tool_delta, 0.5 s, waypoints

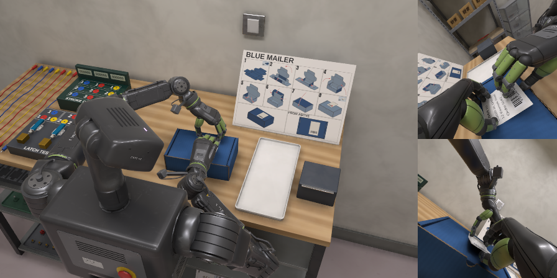R -41 918 966, 18 67 72, 15 -74 66, 23, tips 15 27 124, 21 65 125, 4 66 126, -12 66 121, -27 65 109. L -24 927 1035, 1 100 -8, -97 2 22, 44, tips 15 -17 124, 21 -76 125, 4 -75 125, -13 -76 121, -28 -78 109. Base. Camera 1868, -2 67 74, 100 3 0

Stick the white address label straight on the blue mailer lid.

R500497494500500500509t500492499i500501500m500501500r500501500l500504500 L500501507500501500499t499499500i500500500m500498501r500500500l500500500 B500500500
